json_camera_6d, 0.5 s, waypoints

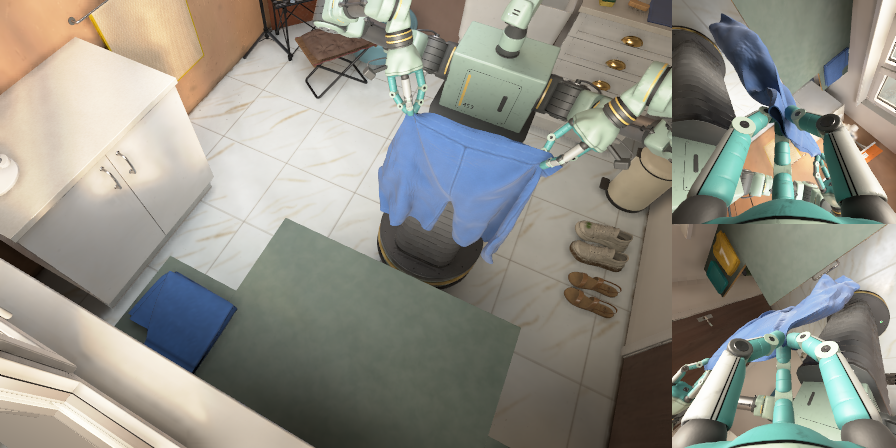R 181 -282 1019, 24 82 52, 11 -55 83, 2, tips 0 -7 147, 5 8 147, -9 5 147. L 477 -142 941, -52 48 71, -39 61 -69, 0, tips 0 9 148, 6 -6 149, -4 -6 148. Base. Camera 2183, 0 -49 -87
{"right": {"position": [0.181, -0.282, 1.019], "rotation": [-0.965, 0.141, 0.222, 0.109, -0.553, 0.826], "gripper": 0.002, "thumb": [0.000, -0.007, 0.147], "index": [0.005, 0.008, 0.147], "middle": [-0.009, 0.005, 0.147]}, "left": {"position": [0.477, -0.142, 0.941], "rotation": [0.761, 0.636, 0.130, -0.388, 0.606, -0.694], "gripper": 0.000, "thumb": [0.000, 0.009, 0.148], "index": [0.006, -0.006, 0.149], "middle": [-0.004, -0.006, 0.148]}, "base": [0.000, 0.000, 0.000]}

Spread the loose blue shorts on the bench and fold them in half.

{"right": {"position": [0.181, -0.282, 1.019], "rotation": [-0.965, 0.141, 0.221, 0.109, -0.552, 0.827], "gripper": 0.041, "thumb": [0.000, 0.022, 0.125], "index": [-0.028, -0.016, 0.113], "middle": [0.027, -0.015, 0.114]}, "left": {"position": [0.477, -0.141, 0.942], "rotation": [0.760, 0.637, 0.131, -0.387, 0.605, -0.695], "gripper": 0.047, "thumb": [0.000, -0.024, 0.125], "index": [-0.032, 0.018, 0.111], "middle": [0.030, 0.018, 0.112]}, "base": [0.000, 0.000, 0.000]}
